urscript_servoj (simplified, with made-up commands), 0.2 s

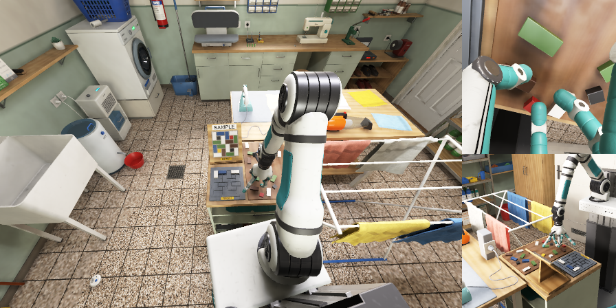R joints 15 32 129 1 19 122, 438 -99 67, 0 1 -100, -75 -66 0, 34, tips 0 -25 147, 108 -35 134, 14 20 146, -15 20 147, -108 -35 134. Torso joints 805. Base. Camera 16 168 885, 61 -15 -78, -24 -97 0
servoj([0.2641, 0.5662, 2.2463, 0.0238, 0.3298, 2.1279])
rq_move(200)
set_thumb([0.000, -0.025, 0.147])
set_index([0.108, -0.035, 0.134])
set_middle([0.014, 0.020, 0.146])
set_ring([-0.015, 0.020, 0.147])
set_little([-0.108, -0.035, 0.134])
set_torso([0.805])
set_base([0.000, 0.000, 0.0000])

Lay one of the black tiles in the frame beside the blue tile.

servoj([0.4149, 0.5761, 2.2495, -0.0044, 0.3162, 2.1457])
set_thumb([0.000, -0.026, 0.147])
set_index([0.112, -0.036, 0.130])
set_middle([0.015, 0.021, 0.147])
set_little([-0.112, -0.036, 0.130])
set_base([0.000, 0.000, -0.0001])
